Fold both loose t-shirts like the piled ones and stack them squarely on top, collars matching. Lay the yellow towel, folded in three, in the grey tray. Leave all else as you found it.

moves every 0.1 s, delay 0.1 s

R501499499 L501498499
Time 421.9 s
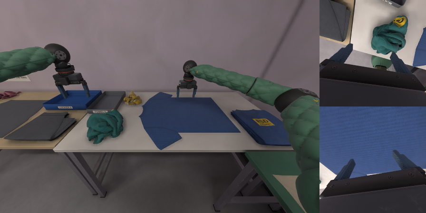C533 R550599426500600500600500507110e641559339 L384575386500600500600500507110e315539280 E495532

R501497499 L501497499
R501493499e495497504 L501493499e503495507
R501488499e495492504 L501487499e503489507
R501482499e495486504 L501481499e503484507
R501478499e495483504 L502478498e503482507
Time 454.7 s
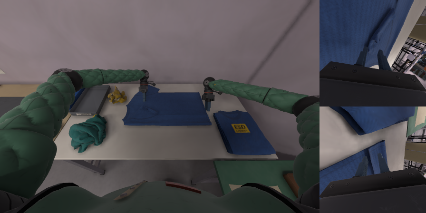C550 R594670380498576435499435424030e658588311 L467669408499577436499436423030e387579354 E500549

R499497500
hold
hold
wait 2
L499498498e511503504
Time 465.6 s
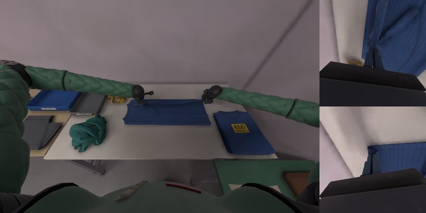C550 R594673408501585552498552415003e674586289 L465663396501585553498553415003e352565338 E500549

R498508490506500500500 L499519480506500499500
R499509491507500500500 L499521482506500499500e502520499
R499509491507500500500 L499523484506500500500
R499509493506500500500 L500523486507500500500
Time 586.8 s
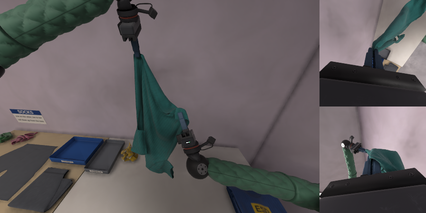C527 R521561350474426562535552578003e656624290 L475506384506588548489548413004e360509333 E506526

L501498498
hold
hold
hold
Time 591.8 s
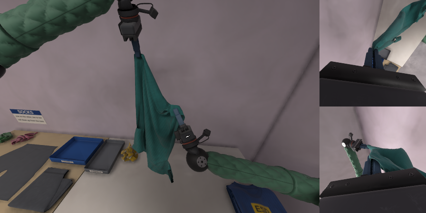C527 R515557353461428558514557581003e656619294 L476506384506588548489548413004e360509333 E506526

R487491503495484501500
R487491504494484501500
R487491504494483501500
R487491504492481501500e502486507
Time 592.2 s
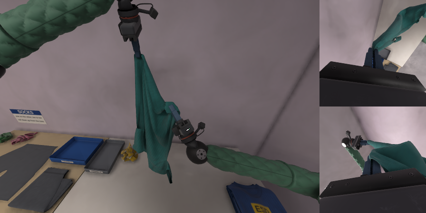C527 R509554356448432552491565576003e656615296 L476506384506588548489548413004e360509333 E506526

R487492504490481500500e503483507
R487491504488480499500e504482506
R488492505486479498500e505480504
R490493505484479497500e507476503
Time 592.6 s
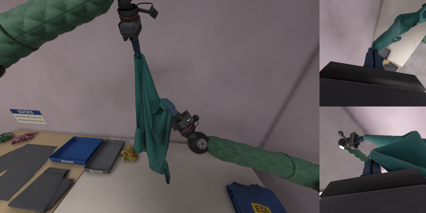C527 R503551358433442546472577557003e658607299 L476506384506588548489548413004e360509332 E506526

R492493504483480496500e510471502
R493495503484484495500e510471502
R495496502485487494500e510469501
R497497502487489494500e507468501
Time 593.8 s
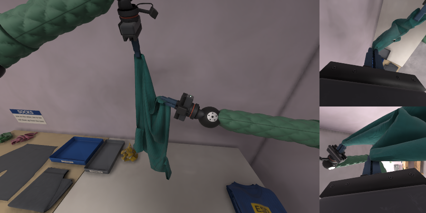C527 R501549362408482535480598498003e668564297 L476506384506588548489548413004e360508332 E506526

R500499499485493490500
R501497499484493487500e500490500
R502500499483494486500e497501503
R503498500484495486500e497510506
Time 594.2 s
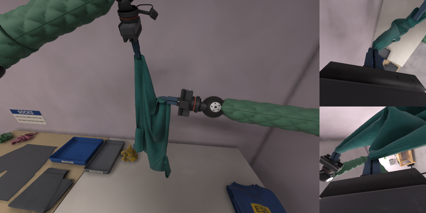C527 R502550363404502529495597478003e669555295 L476506384506588548489548413004e360509333 E506526

R504498500483496486500e495512509
R505498499483496485500e493507511
R506499498483497485500e492500511
R508497498484498485500e490497512
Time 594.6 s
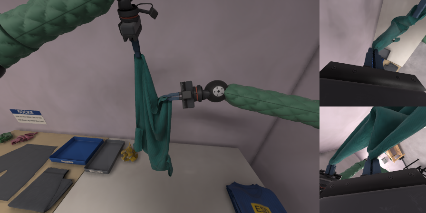C527 R504549363406527520516588455003e667555297 L476506384506588548489548413004e360509332 E506526

R510496498484499485500e490495512
R512495498484500485500e490494512
R515493499484502485500e492492510
R518492498483505485500e493491508
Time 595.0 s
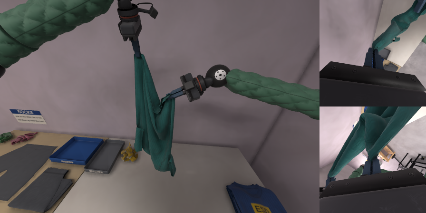C527 R509548363414550511532570436003e665551300 L476506384506588548489548413004e360509332 E506526

R522489498483507485500e494489506
R526486497484510486500e497489502
R529484497486512489500e501492497
R530484496488514492500e503495494
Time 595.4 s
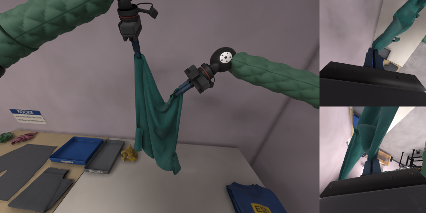C527 R522542362427568509531544416003e665545299 L476506384506588548489548413004e360509332 E506526

R529483495489514494500e505496492
R527482494491515495500e506496491
R525484494493514496500e507498490
R523484493494513497500e507499490
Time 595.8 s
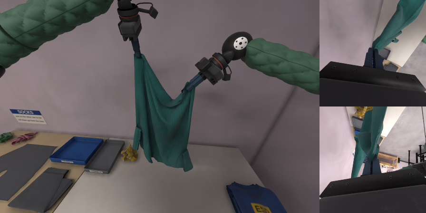C527 R532537360433573513517532407003e669543293 L476506384506588548489548413004e360509332 E506526

R520485494495512498500e506499491
R518486494496511499500e505497491
R516488494496510499500e504499493
R513490494497508499500e504502495
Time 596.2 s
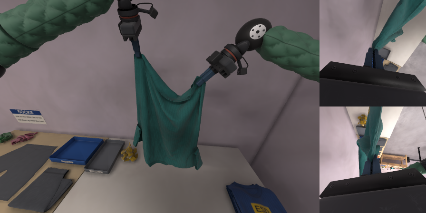C527 R540532358437576519502526403003e672541287 L476506384506588548489548413004e360509333 E506526

R510491495498507499500
R508492496499505499500
R505494497499504500500
R502496497
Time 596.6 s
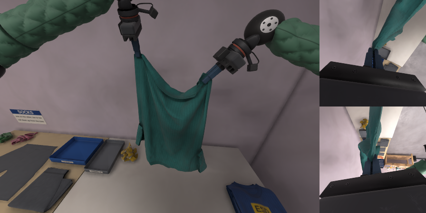C527 R544529357439576522495524403003e673541284 L476506384506588548489548413004e360509333 E506526

hold
hold
hold
hold
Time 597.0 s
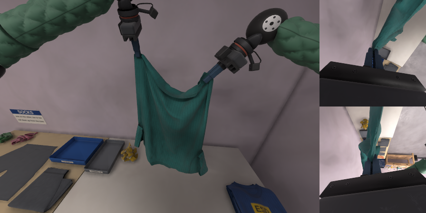C527 R544529357439576522494523403003e674541284 L476506384506588548489548413004e360509333 E506526

R499498499500501500500
R498498498
hold
R498498498
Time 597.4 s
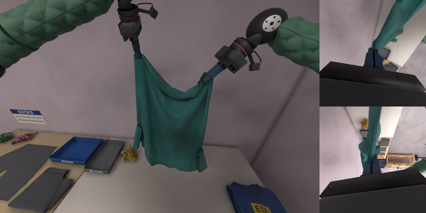C527 R544529357439576523493523403003e673540284 L476506384506588548489548413004e360509333 E506526

hold
hold
hold
hold
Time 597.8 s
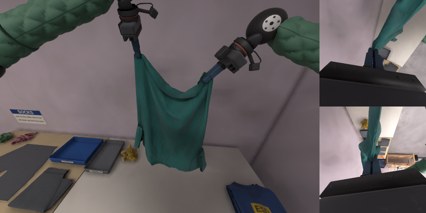C527 R544529357439576523493523403003e673540284 L476506384506588548489548413004e360509333 E506526

hold
hold
hold
hold
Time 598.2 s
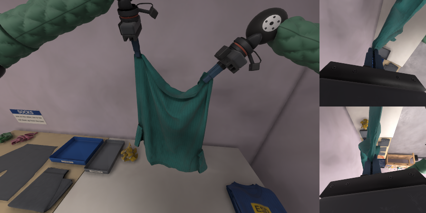C527 R544529357439576523493523403003e673540284 L476506384506588548489548413004e360509333 E506526

hold
hold
hold
hold
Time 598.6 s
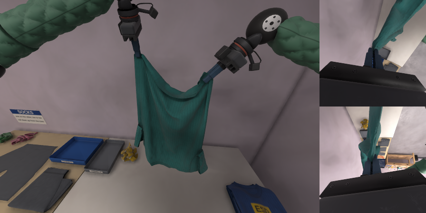C527 R544529357439576523493523403003e673540284 L476506384506588548489548413004e360509333 E506526

hold
hold
hold
hold
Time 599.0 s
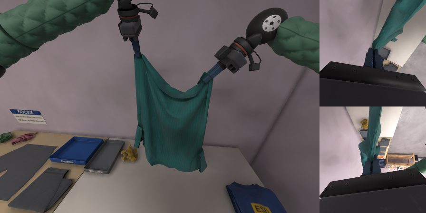C527 R544529357439576523493523403003e673540284 L476506384506588548489548413004e360509333 E506526

hold
hold
hold
hold
hold
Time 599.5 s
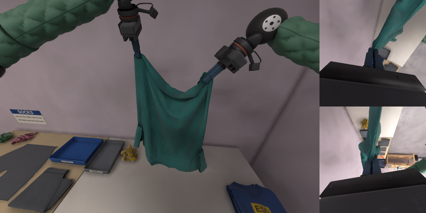C527 R544529357439576523493523403003e673540284 L476506384506588548489548413004e360509333 E506526

hold
hold
hold
L498500498
R503499500501500500500 L493507495
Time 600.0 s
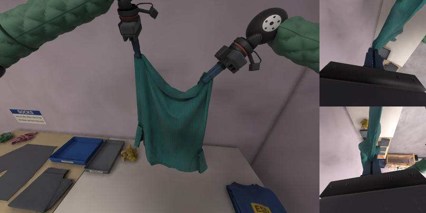C527 R544529357439576523493523403003e673540284 L476506384506588548489548413004e360509333 E506526

R507500502503501500500 L487514493
R509500503504502501500 L483518492
R508500503504502501500 L483518491499501500500e486514495
R509500503504501500500 L483518491
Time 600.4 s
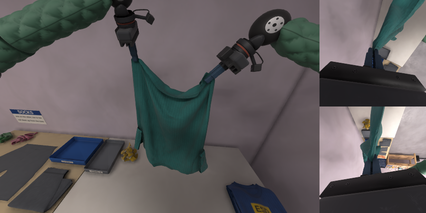C527 R548529358439575527492528404003e676542280 L470513381506588548488548413004e353514330 E506526

R509501503504501500500 L484519492
R509501504504501501500 L484519493
R509501504504501501500 L485519493
R511500504504502501500 L485519492
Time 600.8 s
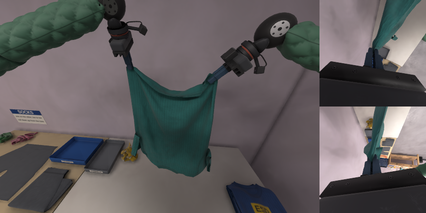C527 R552530360439573531491533406003e678545277 L465521380507588547488548413004e346520327 E506526

R510500503504502500500 L484518492
R510500503504501500500 L484518491
R509500503504501501500 L485517492e487513492
L490510495
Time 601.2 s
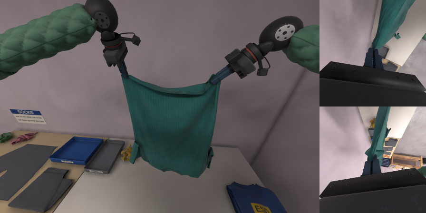C527 R556531362439571536489538408003e680547273 L458529377507588547488548413004e339525322 E506526

R501499499 L496503497
hold
hold
hold
